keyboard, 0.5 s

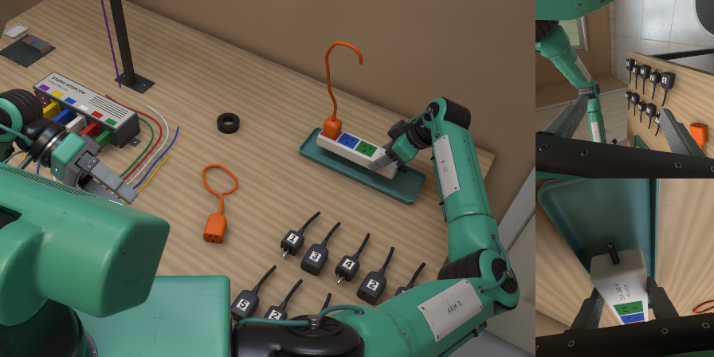R 297 922 862, -44 86 26, -54 -2 -84, 54. L -200 682 529, 78 50 -38, -34 85 41, 94. Camera 1731, 3 76 65, 100 -4 0

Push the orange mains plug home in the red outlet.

R> d1 f23 w1 x10
